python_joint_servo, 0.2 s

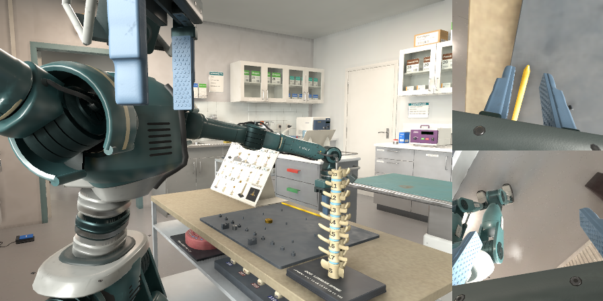R joints 29 121 2 118 -49 104 -155, 257 -384 1255, 0 0 -100, 0 -100 0, 110. L joints 76 46 -92 32 -85 76 -65, 550 532 894, 0 0 -100, -77 -64 0, 29. Torso joints 453. Base. Camera 354 -647 1233, -16 98 -10, 99 16 -1
right.servo_j([0.499, 2.113, 0.041, 2.055, -0.854, 1.812, -2.697])
right.gripper.move(0.110)
left.servo_j([1.332, 0.807, -1.601, 0.557, -1.482, 1.320, -1.134])
left.gripper.move(0.029)
torso.move(0.453)
base.move(0.000, 0.000, 0.000)

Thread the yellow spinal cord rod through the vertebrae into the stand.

right.servo_j([0.498, 2.113, 0.041, 2.055, -0.854, 1.812, -2.698])
left.servo_j([1.328, 0.795, -1.601, 0.535, -1.482, 1.321, -1.143])
